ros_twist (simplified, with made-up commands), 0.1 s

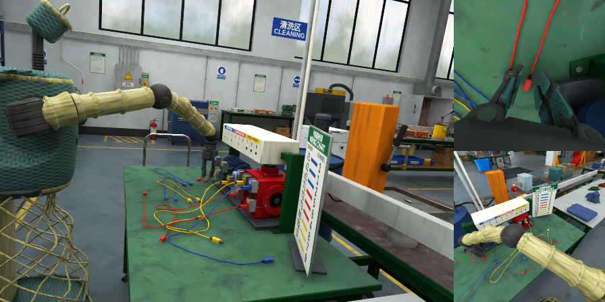R 866 235 43, -6 -8 -99, 85 -52 -1, 31. Base. Camera 390 -1522 533, 31 93 -18, 95 -29 10

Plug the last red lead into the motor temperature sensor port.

twist: {linear: {x: 0.001, y: -0.002, z: -0.052}, angular: {x: 0.00, y: 0.00, z: -0.07}}
gripper: {position: 0.025}
cmd_vel: {linear: {x: 0.000, y: 0.000}, angular: {z: 0.00}}
